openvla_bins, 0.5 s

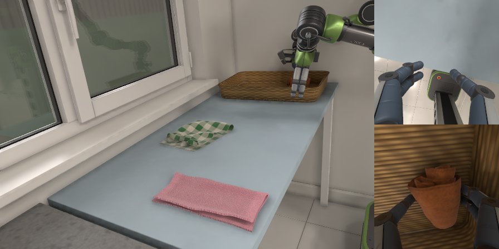R 590 -224 1580, 17 89 43, 51 -45 73, 85, tips 0 -51 145, 12 50 147, -12 50 146. L 377 -117 1010, -2 90 43, 39 -39 84, 51, tips 0 35 146, 12 -34 147, -12 -34 147. Base. Camera 1231, -12 -93 -35

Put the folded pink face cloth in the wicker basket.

127 122 125 128 128 128 172 128 128 128 128 128 128 128 128 128 128 128 128 128 128 128 105 128 128 128 128 128 128 128 128 128 128 128 128
